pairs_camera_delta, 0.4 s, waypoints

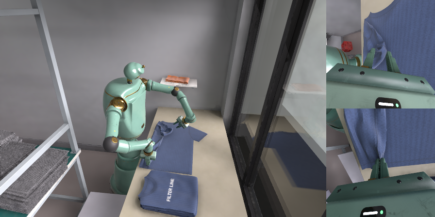R -112 413 1454, -6 80 60, 99 12 -6, 2. L 122 159 1818, -57 38 73, 64 77 10, 32. Base. Camera 1877, 1 -88 -47

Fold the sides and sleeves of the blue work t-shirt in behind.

R: position x=+8 y=-9 z=-8 rotation rx=+1.0 ry=-4.0 rz=+7.2 grip=-2 | L: position x=+0 y=+0 z=+0 | base forward=+0 left=+0 turn_left=+0.0
